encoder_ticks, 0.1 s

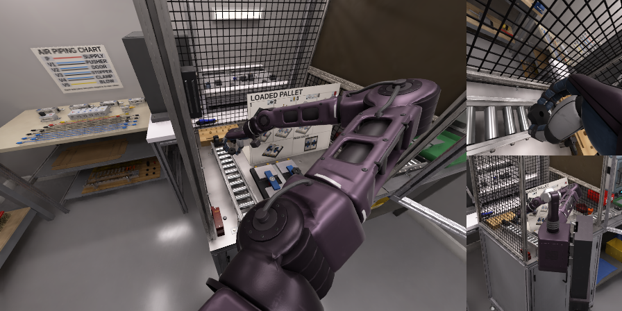R joints 53 121 -76 116 116 -21 -23, 322 -468 116, 14 1 -99, 99 8 14, 30, tips 13 17 104, 20 60 105, 5 60 105, -8 36 47, -18 35 43. Torso joints 689. Base. Head -60 43. Camera 90 -76 515, 36 -63 -68, -87 -50 0
2648,3421,1178,3370,3368,1809,1788,30,13,17,104,20,60,105,5,60,105,-8,36,47,-18,35,43,689,0,0,2048,1363,2537

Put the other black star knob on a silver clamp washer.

2649,3421,1178,3370,3368,1809,1787,15,13,26,103,19,55,104,5,56,104,-8,35,47,-18,35,43,689,-1,0,2047,1364,2537
